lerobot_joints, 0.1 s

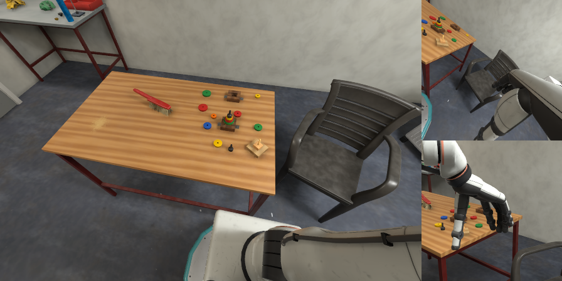R joints 92 7 107 14 87 -131, 176 -452 265, 0 0 -100, 100 0 0, 136, tips 21 -16 175, 30 148 177, 6 149 178, -18 150 173, -40 147 146. Torso joints 461. Base. Head 12 54. Camera 11 168 773, 57 12 -81, 20 -98 0
{"j1.pos": 92.1, "j2.pos": 6.6, "j3.pos": 106.6, "j4.pos": 13.7, "j5.pos": 86.8, "j6.pos": -131.3, "grip.pos": 100, "thumb_x.pos": 21.2, "thumb_y.pos": -15.5, "thumb_z.pos": 175.3, "index_x.pos": 29.9, "index_y.pos": 148.5, "index_z.pos": 177.0, "middle_x.pos": 5.6, "middle_y.pos": 149.2, "middle_z.pos": 177.9, "ring_x.pos": -17.8, "ring_y.pos": 149.7, "ring_z.pos": 172.7, "little_x.pos": -39.9, "little_y.pos": 147.0, "little_z.pos": 145.9, "t1.pos": 461.0, "forward.pos": 0.0, "left.pos": 0.0, "turn_left.pos": 0.0, "pan.pos": 11.6, "tilt.pos": 54.3}

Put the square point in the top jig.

{"j1.pos": 92.1, "j2.pos": 6.8, "j3.pos": 106.5, "j4.pos": 13.8, "j5.pos": 86.6, "j6.pos": -131.3, "grip.pos": 100, "thumb_x.pos": 21.2, "thumb_y.pos": -15.5, "thumb_z.pos": 175.3, "index_x.pos": 29.9, "index_y.pos": 148.4, "index_z.pos": 177.0, "middle_x.pos": 5.6, "middle_y.pos": 149.1, "middle_z.pos": 178.0, "ring_x.pos": -17.8, "ring_y.pos": 149.7, "ring_z.pos": 172.7, "little_x.pos": -39.9, "little_y.pos": 147.0, "little_z.pos": 145.9, "t1.pos": 461.0, "forward.pos": 4.4, "left.pos": 52.4, "turn_left.pos": 0.1, "pan.pos": 11.6, "tilt.pos": 54.3}
